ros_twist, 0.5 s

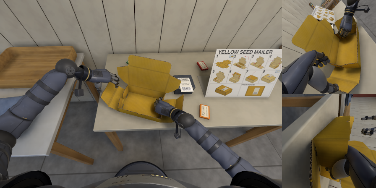R 502 -120 33, 79 -11 -61, 16 99 2, 0, tips 16 44 121, 22 56 126, 5 53 125, -13 51 121, -28 50 110. L 518 170 175, 17 -3 -99, -34 94 -8, 69, tips 15 -4 124, 20 -88 125, 4 -88 126, -12 -89 122, -27 -90 109. Base. Head 0 55. Camera 121 1 686, 58 0 -82, 0 -100 0

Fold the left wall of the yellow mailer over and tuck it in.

right_twist: {linear: {x: 0.000, y: 0.002, z: -0.001}, angular: {x: -0.05, y: 0.02, z: -0.01}}
right_gripper: {position: 0.001}
right_thumb: {thumb_x: 0.000, thumb_y: 0.000, thumb_z: 0.000}
right_index: {index_x: 0.000, index_y: 0.000, index_z: 0.000}
right_middle: {middle_x: 0.000, middle_y: 0.000, middle_z: 0.000}
right_ring: {ring_x: 0.000, ring_y: 0.000, ring_z: 0.000}
right_little: {little_x: 0.000, little_y: 0.000, little_z: 0.000}
left_twist: {linear: {x: 0.145, y: 0.162, z: -0.023}, angular: {x: -0.01, y: -0.59, z: -0.92}}
left_gripper: {position: 0.061}
left_thumb: {thumb_x: 0.001, thumb_y: -0.007, thumb_z: 0.000}
left_index: {index_x: 0.001, index_y: 0.004, index_z: 0.000}
left_middle: {middle_x: 0.000, middle_y: 0.003, middle_z: 0.000}
left_ring: {ring_x: 0.000, ring_y: 0.003, ring_z: 0.000}
left_little: {little_x: 0.002, little_y: 0.010, little_z: 0.002}
cmd_vel: {linear: {x: 0.000, y: 0.000}, angular: {z: 0.000}}
head: {pan: 0.00, tilt: 0.00}
